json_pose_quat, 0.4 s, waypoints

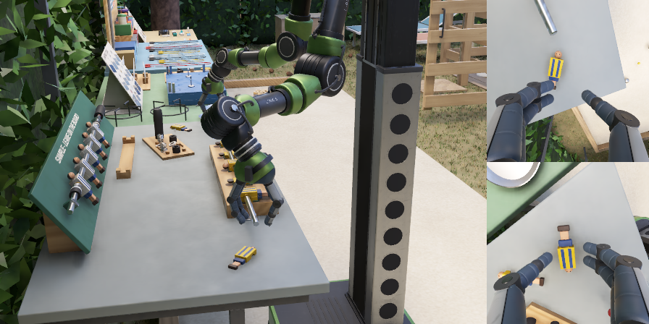R 371 -556 870, 0 0 -100, -88 47 0, 46, tips 0 -32 146, 12 31 147, -12 31 147. L 382 539 935, 0 0 -100, -87 50 0, 41, tips 0 30 146, 12 -29 147, -12 -29 146. Base. Camera 566 1732 1514, -12 -93 -35, -99 14 -3
{"right": {"position": [0.371, -0.556, 0.870], "rotation": [0.002, 0.514, -0.858, 0.000], "gripper": 0.046, "thumb": [0.000, -0.032, 0.146], "index": [0.012, 0.031, 0.147], "middle": [-0.012, 0.031, 0.147]}, "left": {"position": [0.382, 0.539, 0.935], "rotation": [0.002, -0.500, 0.866, 0.002], "gripper": 0.041, "thumb": [0.000, 0.030, 0.146], "index": [0.012, -0.029, 0.147], "middle": [-0.012, -0.029, 0.146]}, "base": [0.000, 0.000, 0.000]}

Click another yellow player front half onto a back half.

{"right": {"position": [0.377, -0.555, 0.845], "rotation": [-0.002, 0.517, -0.856, 0.000]}, "left": {"position": [0.383, 0.539, 0.935], "gripper": 0.042, "thumb": [0.000, 0.029, 0.146], "index": [0.012, -0.029, 0.146], "middle": [-0.012, -0.028, 0.146]}}
